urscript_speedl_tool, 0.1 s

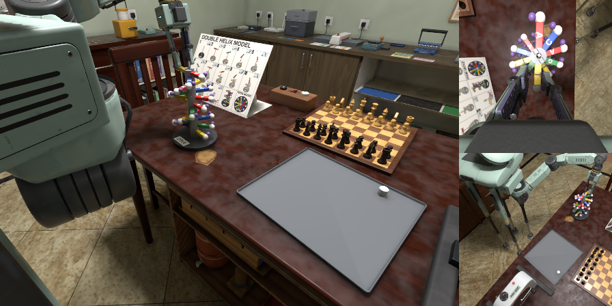R -144 194 800, 16 97 -19, -75 0 -66, 26. Base. Camera 461, 0 56 83, 100 -1 0

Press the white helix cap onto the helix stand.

speedl(in_tool([0.040, -0.166, -0.060, 0.00, 0.00, 0.00]), a=5)
rq_move(186)
set_base([0.000, 0.000, 0.00])
